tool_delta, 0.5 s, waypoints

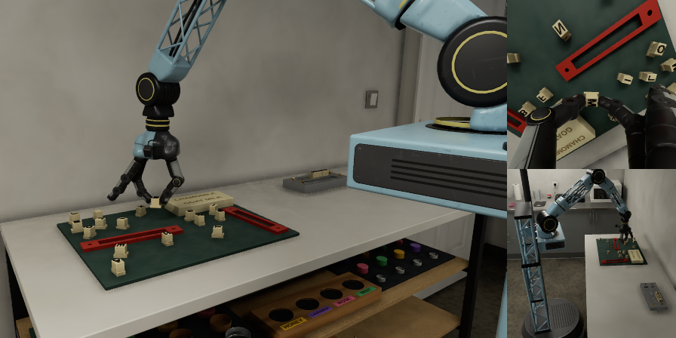R -252 303 1038, -5 100 1, -100 -6 6, 18, tips 0 -21 176, 30 107 171, 0 20 177, -30 108 170. Base. Camera 395, 0 21 98, 100 -2 0

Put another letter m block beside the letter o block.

R392408490501499520485t500504499i500503498m500493497r500492504 B500500499
